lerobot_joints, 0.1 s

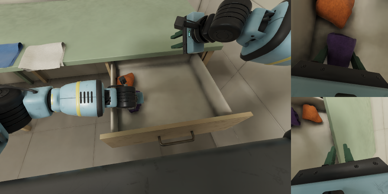R joints 115 52 -78 113 56 -59 -31, 629 -183 894, 68 30 -67, 70 1 72, 25. L joints 106 17 -103 98 41 -71 94, 532 9 645, 45 -8 -89, -3 -100 8, 66. Torso joints 292. Base. Head -8 58. Camera 217 -10 1178, 52 -7 -85, -14 -99 0
{"right_j1.pos": 115.2, "right_j2.pos": 52.0, "right_j3.pos": -77.5, "right_j4.pos": 112.8, "right_j5.pos": 56.0, "right_j6.pos": -58.9, "right_j7.pos": -30.8, "right_grip.pos": 23, "left_j1.pos": 105.8, "left_j2.pos": 16.5, "left_j3.pos": -102.7, "left_j4.pos": 98.1, "left_j5.pos": 41.1, "left_j6.pos": -70.7, "left_j7.pos": 94.0, "left_grip.pos": 60, "t1.pos": 292.2, "forward.pos": 0.0, "left.pos": 0.0, "turn_left.pos": 0.0, "pan.pos": -8.0, "tilt.pos": 58.1}

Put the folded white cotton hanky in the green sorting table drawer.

{"right_j1.pos": 115.2, "right_j2.pos": 51.9, "right_j3.pos": -77.5, "right_j4.pos": 112.8, "right_j5.pos": 56.0, "right_j6.pos": -58.9, "right_j7.pos": -30.8, "right_grip.pos": 23, "left_j1.pos": 106.5, "left_j2.pos": 16.3, "left_j3.pos": -102.6, "left_j4.pos": 98.4, "left_j5.pos": 42.2, "left_j6.pos": -72.8, "left_j7.pos": 93.9, "left_grip.pos": 62, "t1.pos": 292.2, "forward.pos": 0.0, "left.pos": 0.0, "turn_left.pos": 0.0, "pan.pos": -7.9, "tilt.pos": 58.0}
